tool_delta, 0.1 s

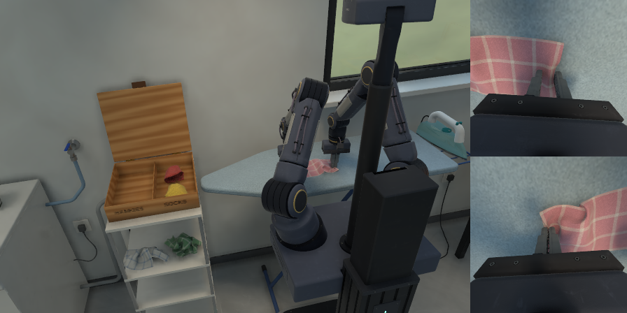R 381 852 1241, 0 100 0, -100 0 1, 2. L 192 853 1230, 3 100 1, -99 4 -14, 24. Base. Camera 1745, -4 53 85, 100 7 0

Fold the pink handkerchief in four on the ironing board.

R500500503500500500504 L501497503500500500496 B500500500
